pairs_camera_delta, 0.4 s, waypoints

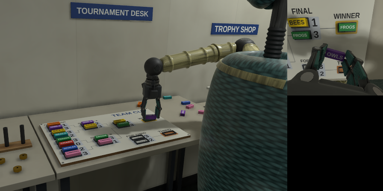R 33 88 1339, -5 95 30, 98 -1 20, 55. Base. Camera 545, 5 -95 -29

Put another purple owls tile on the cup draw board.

position x=-45 y=+35 z=-96 rotation rx=+0.3 ry=-14.3 rz=-4.1 grip=-11 | base forward=+0 left=+0 turn_left=+0.0
